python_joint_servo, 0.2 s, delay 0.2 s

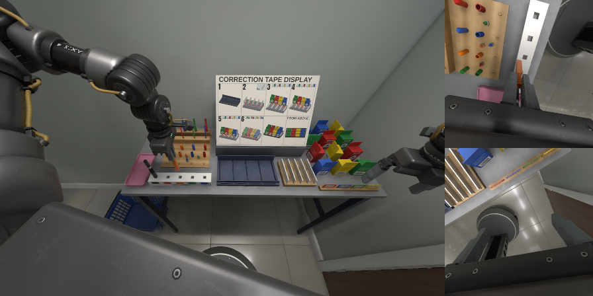R joints -39 135 32 120 -59 21 153, 445 -385 210, 0 0 -100, 0 -100 0, 110. L joints 121 44 -120 136 -69 9 103, 395 290 165, 1 1 -100, -97 -26 -1, 9. Torso joints 754. Camera 125 21 597, 63 18 -76, 27 -96 0
right.servo_j([-0.676, 2.355, 0.562, 2.091, -1.034, 0.370, 2.666])
right.gripper.move(0.110)
left.servo_j([2.113, 0.760, -2.102, 2.371, -1.212, 0.164, 1.801])
left.gripper.move(0.009)
torso.move(0.754)

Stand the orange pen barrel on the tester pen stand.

left.servo_j([2.057, 0.742, -2.103, 2.420, -1.191, 0.092, 1.866])
left.gripper.move(0.000)
